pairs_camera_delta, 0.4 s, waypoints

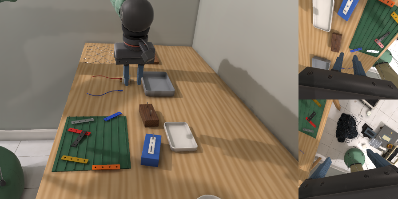R -481 -117 604, -8 87 49, -66 32 -68, 110. L -52 -59 756, -9 77 63, -97 7 -23, 28. Camera 498, 8 -87 -49

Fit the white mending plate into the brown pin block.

R: position x=+0 y=+0 z=-1 rotation rx=+0.0 ry=+0.1 rz=-0.1 | L: position x=+61 y=+129 z=-66 rotation rx=+3.5 ry=+15.4 rz=+10.6 grip=+1
